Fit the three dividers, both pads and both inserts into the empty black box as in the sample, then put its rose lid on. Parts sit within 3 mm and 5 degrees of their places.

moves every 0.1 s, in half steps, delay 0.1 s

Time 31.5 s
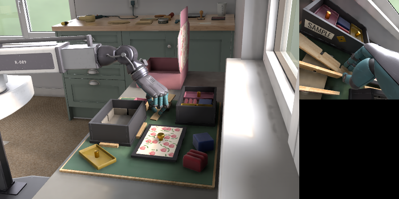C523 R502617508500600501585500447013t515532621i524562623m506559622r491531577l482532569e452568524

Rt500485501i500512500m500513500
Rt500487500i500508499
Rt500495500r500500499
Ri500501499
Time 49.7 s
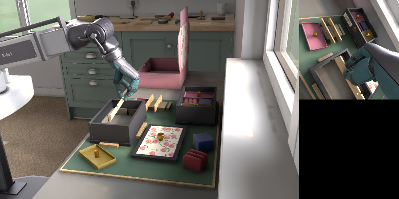C523 R473597496475596490595526514002t515539622i523559622m506552624r492528564l483531556e437547503

R500510498
R502508496
R502508496
R500512498498500502500
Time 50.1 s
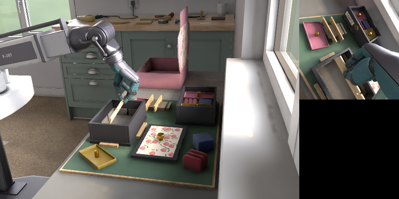C523 R472599496473596491595528514002t515539622i523559622m506552624r492528564l483531556e438549502

R500516502496500502500m499490495
R502520502494500500500
R502524502494500500500
R502526502
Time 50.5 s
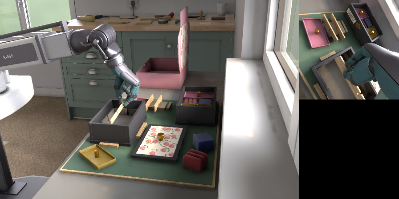C523 R472602496473596489595529514001t515539622i523559622m506552624r492528564l483531556e438551504

R502522500
R502516500
R502510500
R504506498498500498500
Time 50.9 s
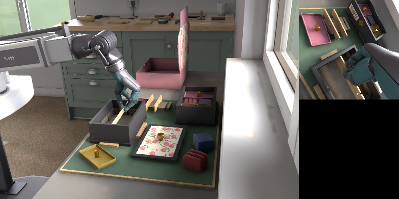C523 R473607496472595488595529513001t515540622i523560622m505552624r492528564l483531556e438555505

R506504498498500496500
R502504498497500484500
R498502500494500470500
R492504501491500467500
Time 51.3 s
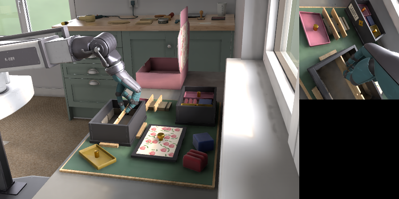C523 R473608496477596486596524513002t515539622i523560622m505552624r492528564l483531556e436557505

R490506501492500471500
R494504500495500482500
hold
R502502498500500498500
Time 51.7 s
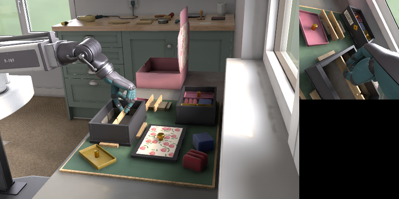C523 R472609496497598480599505512002t515539622i523560622m505552624r492528564l483531556e424561509

hold
hold
R500510500500500502500
R498518500502500504500t499509496m500493496r500500499
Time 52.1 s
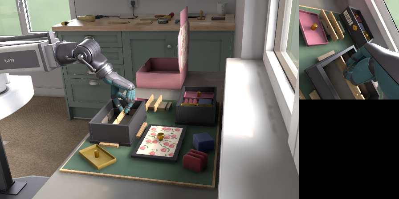C523 R472609496498598480599504512002t515539622i523560622m505552624r492528564l483531556e424561509

R498524500t500503499i500499500m500497499
R500524500t500499500i500501500m500501500r499500500l499500500
Rr499500500l500500499
R500504498t499499500i500501500m500501500r500500499l501500500
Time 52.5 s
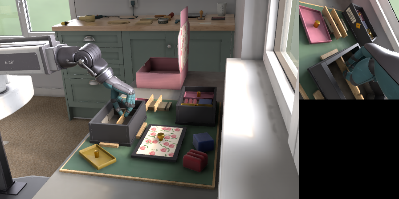C523 R472614497496598481599506512003t515538622i523560622m506553624r492528564l482531556e424564509

Ri500502501m500501500r501500500l501500500
R502498498t499497500i500503501m499503500
R502478500t500495499i500504500m499504499
R502456502t500497499i500502500r500500501l500500502
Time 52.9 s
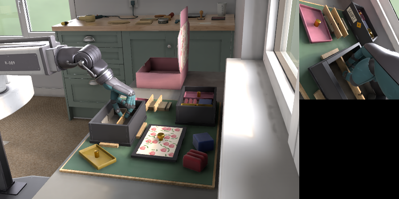C523 R472614496496598481599506512007t515537622i523562623m505555624r492528564l483531556e424565509

R509436509500504500500t500499500m501505500r499501506l500499505
R518430519502508500500t500499501m501505500l500501507
R531446540504516498500i500499500m501504500r499502510l500501510
R545472557504524498500i500498500
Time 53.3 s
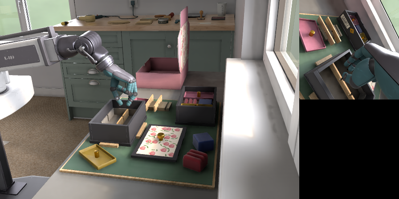C523 R473601499496598482599506509014t515533622i523564623m505561623r492529569l482530560e425555511

R551504566504526498500r500502506l500501505
R554526570506526496500
R551538568506526496500l500501502
R547540563504524496500l500501503
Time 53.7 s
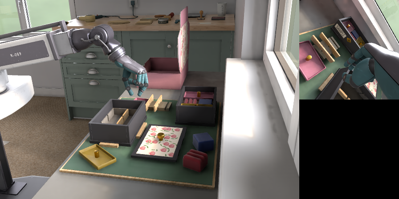C523 R484600513495599486599503490015t515533622i523562623m506562623r492531577l482532568e434554524

R538534549504520496500
R527524534504514496500
R515512517502508498500
R504504504
